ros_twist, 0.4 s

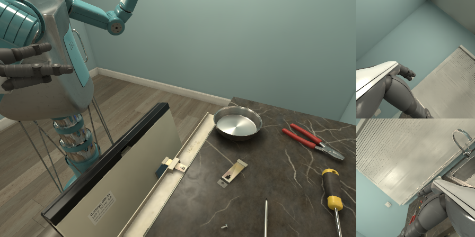R 181 -478 402, 92 40 -4, 40 -92 -5, 72, tips 15 -12 123, 16 105 124, 6 44 77. L 566 111 507, 1 -100 9, -100 -2 -8, 96, tips 15 12 123, 21 -106 124, 4 -106 125. Camera 293 -885 546, 19 76 -62, 96 -28 -4

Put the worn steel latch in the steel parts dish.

right_twist: {linear: {x: 0.012, y: 0.007, z: -0.026}, angular: {x: -0.20, y: 0.04, z: 0.10}}
right_gripper: {position: 0.052}
right_thumb: {thumb_x: 0.001, thumb_y: 0.033, thumb_z: 0.003}
right_index: {index_x: 0.000, index_y: -0.043, index_z: -0.004}
right_middle: {middle_x: 0.000, middle_y: 0.000, middle_z: 0.000}
left_twist: {linear: {x: 0.000, y: 0.000, z: 0.000}, angular: {x: 0.00, y: 0.00, z: 0.00}}
left_gripper: {position: 0.096}
left_thumb: {thumb_x: 0.000, thumb_y: 0.000, thumb_z: 0.000}
left_index: {index_x: 0.000, index_y: 0.000, index_z: 0.000}
left_middle: {middle_x: 0.000, middle_y: 0.000, middle_z: 0.000}
